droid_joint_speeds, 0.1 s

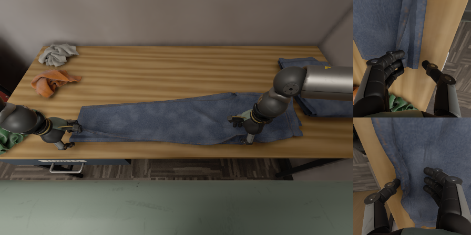R joints 94 59 -118 127 -67 -16 155, 394 -276 820, 6 0 -100, 100 0 6, 52, tips 0 -35 145, 23 33 147, 0 34 147, -23 33 147. L joints 97 91 -119 124 -61 -18 118, 374 435 821, 19 0 -98, -98 1 -19, 43, tips 0 32 148, 23 -25 147, 0 -29 147, -23 -25 147. Torso joints 719. Base. Head 0 60. Camera 120 1 1428, 49 0 -87, 0 -100 0

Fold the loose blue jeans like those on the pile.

[-0.02, -0.13, 0.04, -0.15, -0.07, 0.23, 0.01, 0.52, 0.000, 0.000, 0.000, 0.000, 0.000, 0.000, 0.000, 0.000, 0.000, 0.000, 0.000, 0.000, 0.02, -0.21, 0.05, -0.15, -0.24, 0.22, 0.17, 0.54, 0.000, 0.124, -0.029, 0.000, -0.217, 0.049, 0.000, -0.217, 0.044, 0.000, -0.218, 0.052, 0.000, 0.000, 0.000, 0.00, 0.00, 0.00]
